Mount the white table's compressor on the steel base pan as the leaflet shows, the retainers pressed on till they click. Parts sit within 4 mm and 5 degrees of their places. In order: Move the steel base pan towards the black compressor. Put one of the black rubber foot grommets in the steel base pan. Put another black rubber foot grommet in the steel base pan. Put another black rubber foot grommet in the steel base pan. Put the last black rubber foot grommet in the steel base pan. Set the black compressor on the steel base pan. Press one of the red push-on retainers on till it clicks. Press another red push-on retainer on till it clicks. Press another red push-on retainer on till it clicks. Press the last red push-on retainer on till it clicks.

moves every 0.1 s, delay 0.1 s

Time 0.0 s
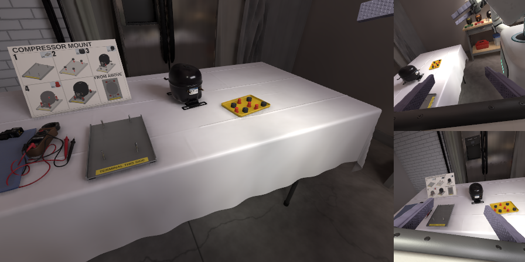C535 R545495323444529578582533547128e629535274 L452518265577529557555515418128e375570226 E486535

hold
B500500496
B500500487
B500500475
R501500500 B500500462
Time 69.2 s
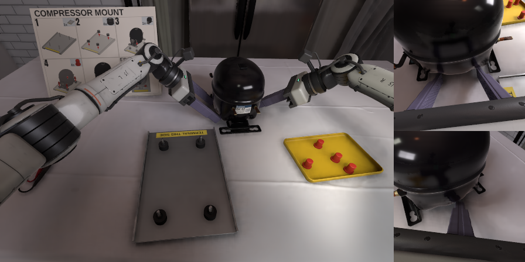C544 R550596385435567535550503587000e601542285 L516596378571570508512499401086e438550303 E503544

R478467497503497514500 L517465499503499485500
R479469496503497515500 L517465499503499483500
R481472496502497516500 L517464499504499482500
R482474497502498516500 L517463499504499481500
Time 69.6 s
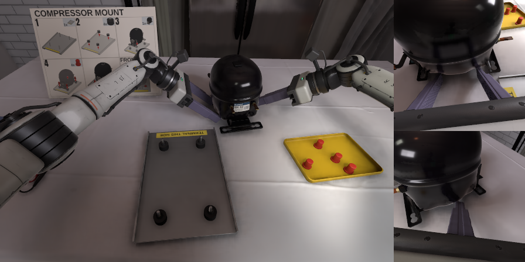C544 R549593385428560535549509587000e601544285 L517596377577564508512498401086e436553302 E503544

R483477496502498515500 L515463500504500482500
L515463500503500485500
R485478497
R485477497
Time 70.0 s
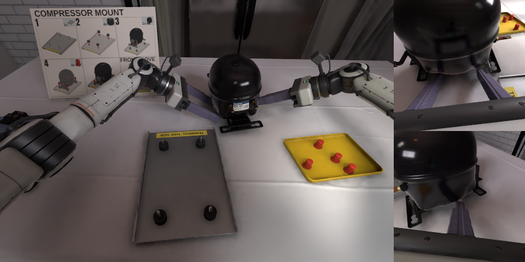C544 R549592385422553534548515586000e599547286 L517596377582556508512497401086e434557301 E503544

R485476497503498507500 L515464499504499490500
hold
L514464500
hold
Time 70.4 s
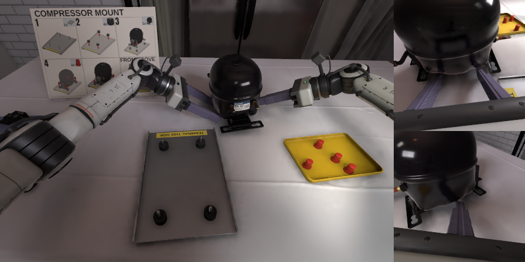C544 R549592385422552534548516586000e599548286 L517595377583556509513497401086e433558300 E503544

L514464500
hold
R485475496 L514463500
R485473496 L514461500
R485469497 L514456500
R485465497 L514450500
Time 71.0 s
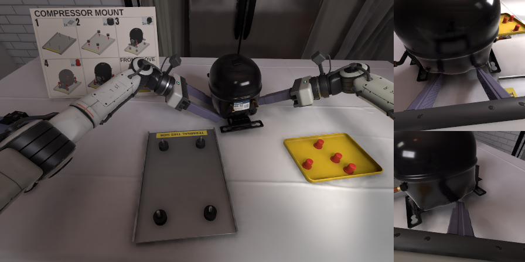C544 R549592385422552534548516586000e599547285 L517595377583556508512497401086e433557301 E503544

R486460496 L514444500
R486457495 L514442499
R485457494 L512442497
R483459492 L511444495
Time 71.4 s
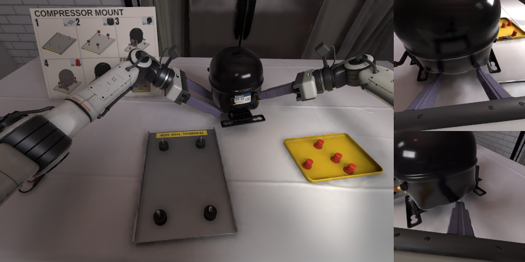C544 R549586385422552534548516586000e601544285 L517589377582556508513496401086e432555301 E503544

R480463488 L508450491
R478466484 L506455487
R475470479 L503461482
R472472475 L501465478
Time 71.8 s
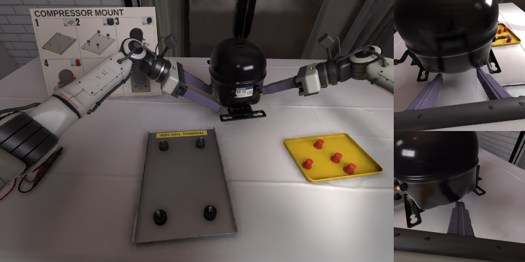C544 R547581382422552535549515586000e606542282 L515582374583556509513496401086e426554300 E503544

R469475469 L497468472
R466475465 L495468468
R464476461 L493468465
R463476459 L492467462
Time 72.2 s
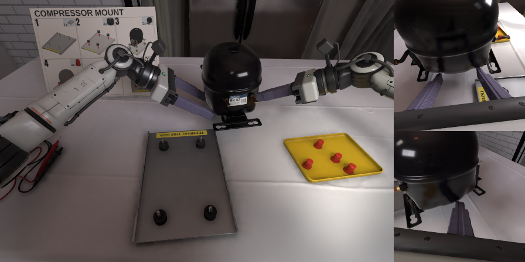C544 R541581371422552535549515586000e615542274 L509582364583556509513496401086e412559295 E503544

R462478455e515495483 L490468460
R461478454e514492483 L489467458505502490500
R460478453 L488467458
R460478454502497505500 L489468458
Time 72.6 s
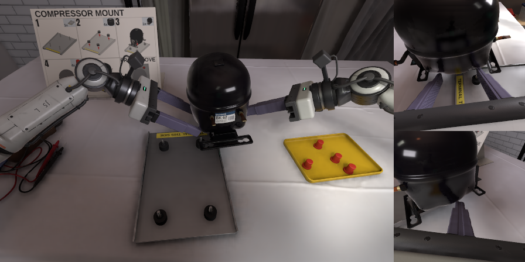C544 R531581355422551535549515586000e623540266 L499583348583555509513496401086e396563284 E503544

R462479455 L490469459
R463479456 L491469460
R464480459 L492470463
R466481462 L494471466
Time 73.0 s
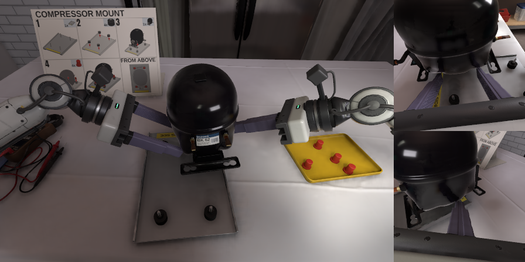C544 R521580338422552535549515586000e627536261 L489582330583555509513497401086e382561271 E503544

R468481467 L497473471
R470481471e497488504 L499475474
R473480475e496489505 L502477479504502492500
R475480479 L504479483
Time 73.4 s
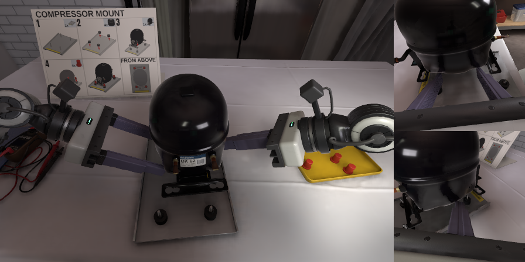C544 R513580325422552535549516586000e627530260 L481580318583554510513497401086e372556258 E503544

R477480484 L506479488
R479482487 L509481491
R482481491 L511480495
R483480494504497507500 L512478497
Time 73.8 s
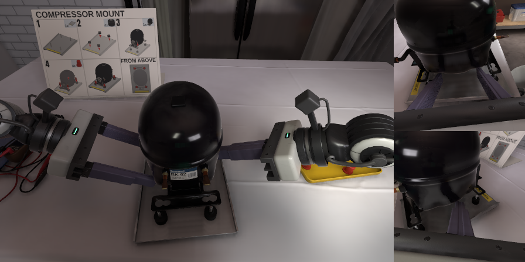C544 R510582320423553535549516586000e627529260 L478582313583554509513497401086e369553253 E503544

R484480495 L513478498
hold
hold
hold
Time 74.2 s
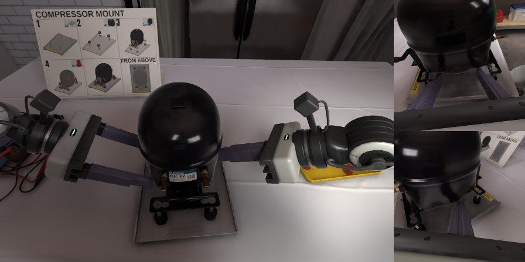C544 R510582319423553535549515586000e627529260 L478581312583554509513497401086e369553252 E503544

hold
R485479495 L514480498505502492500
R485480494505497507500 L514481497506502492500
R485480493506498507500 L514482496
R485481492507498507500 L513483496507503492500
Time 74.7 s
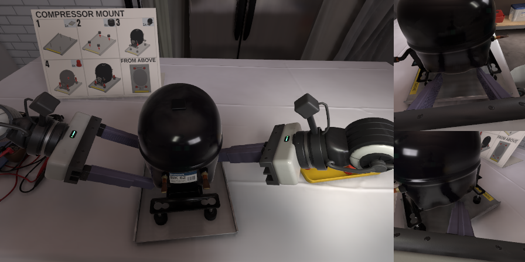C544 R510582318423553536550514586000e627529260 L478582312584554510513498401086e369553251 E503544

R485480493 L513483497
R485480494505497507500 L513482497506502493500
R485479495505497507500
L514480497
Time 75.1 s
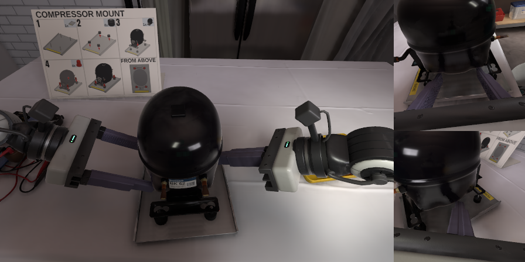C544 R510583318424552538551512586000e628531259 L478583311584553511512502401086e368552250 E503544

hold
hold
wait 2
R484479496 L513481499503502492500
R484480496504496507500
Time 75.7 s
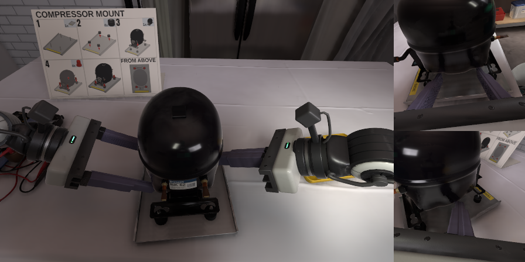C544 R510583317424552538551511586000e628532259 L478583311584553511512502401086e368552250 E503544

R485480497 L514482499
hold
R485479496 L514481499503502492500
R484479496 L513481498
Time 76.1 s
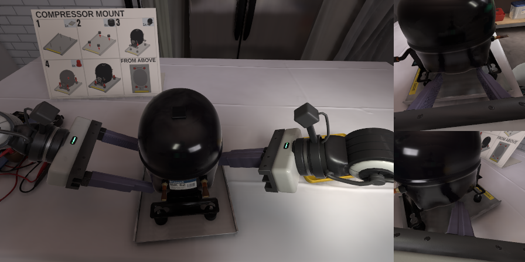C544 R510584318424552538550511586000e628532259 L478584311584553511512501401086e368552250 E503544

R484481496 L513483498
R485483496504497507500 L514485498
R485485496 L514487498
R485484496 L514486498
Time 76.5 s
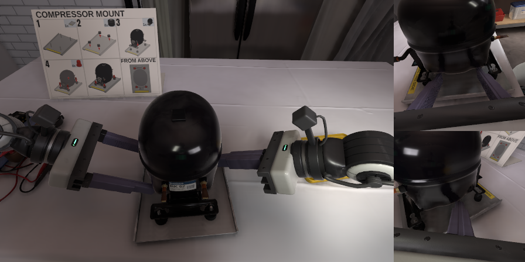C544 R510586318424553538550511586000e627532260 L478585311584553511512501401086e368553250 E503544

R485481496 L514483498
hold
hold
R485479496 L514481499
R485481496 L514483499503501492500
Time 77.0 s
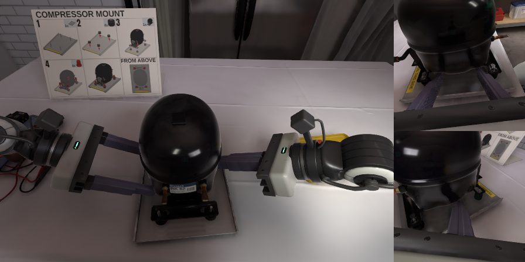C544 R510587318424553538550511586000e627534260 L478587311584553511512501401086e368553249 E503544

R485484496 L514485498
R485485496504496507500 L514486498
R485483497 L514486499
R485481497 L514484499
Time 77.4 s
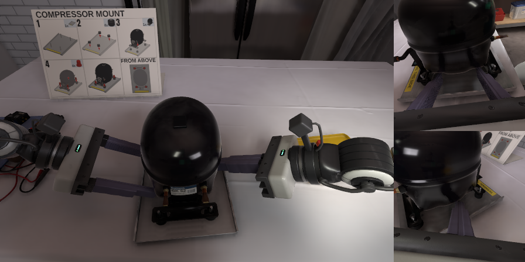C544 R510589318424553537550511586000e627535260 L478589311584552511512501401086e368554249 E503544

R485480496504497507500 L513483499
R486481496 L512483498503501493500
R489485497503498505500 L510486499503501495500
R492490498502499504500e499499503 L507491500502501497500
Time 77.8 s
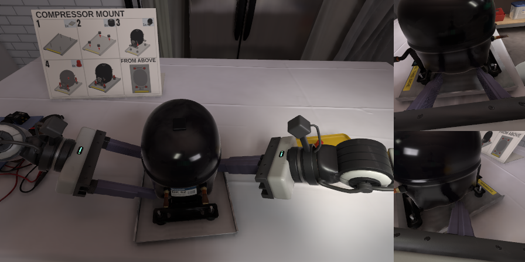C544 R510590318424553537550511586000e627535260 L478590311585552511512501401086e368555249 E503544

R495495499501499503500 L504495500502501498500
R498499500501500502500 L502499501501501499500
R499501500501500501500 L501501501
R500502500500500500500 L500502500
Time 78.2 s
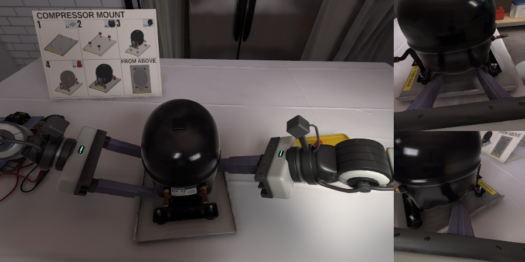C543 R510591319424553538550511586000e627535262 L478590312584553511512501401086e369555251 E503544

L499501500500500500500
hold
R500499501
hold
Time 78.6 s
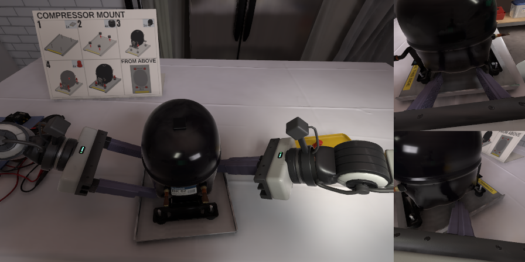C543 R510591319424553538550511586000e627535262 L478591312584553511512501401086e369556251 E503544

hold
hold
R500498499 L500498499
hold
hold
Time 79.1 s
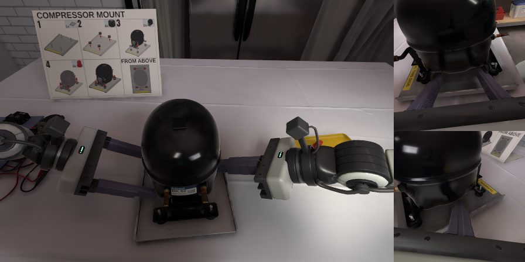C543 R510591318424553538550511586000e627535262 L478591312584553511512501401086e369555251 E503544

L500499500
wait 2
R513497501500500500525 L485496498
R528494503500501500500 L470492497
R535492507499506498500e512486475 L460485499
R537496510498511495500e512492475 L458481501
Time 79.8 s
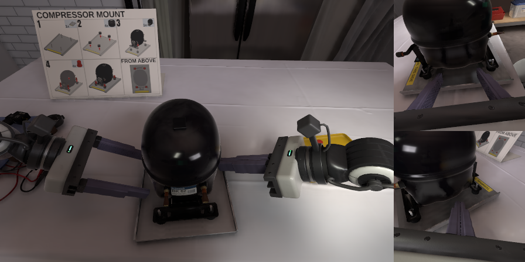C543 R516590319424553538551511585010e629532257 L471589311584553511512501401086e366550246 E503544

R537498511497515493500 L462482502
R536498511497516492500 L471485501
R536498512496517492500 L484492501
R536499511496517493500 L495497500
